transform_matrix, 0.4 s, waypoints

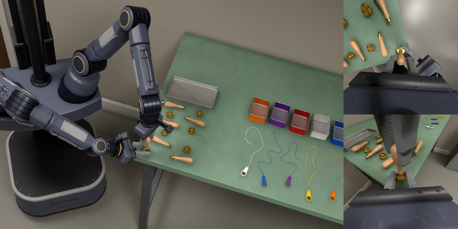R 441 338 18, -2 88 -47, 100 2 0, 29. L 440 343 90, 0 0 -100, 56 -83 0, 33. Camera 1443 -24 1693, -55 25 -80, 30 95 9
right matrix: -0.012 1.000 -0.018 0.441 0.470 0.022 0.883 0.338 0.883 0.002 -0.470 0.018; gripper: 0.029
left matrix: 0.827 0.563 0.000 0.440 0.563 -0.827 0.002 0.343 0.001 -0.002 -1.000 0.090; gripper: 0.033

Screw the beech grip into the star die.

right matrix: -0.014 1.000 -0.016 0.442 0.471 0.021 0.882 0.338 0.882 0.004 -0.472 0.018; gripper: 0.000
left matrix: 0.044 0.999 -0.003 0.440 0.999 -0.044 -0.001 0.343 -0.001 -0.003 -1.000 0.090
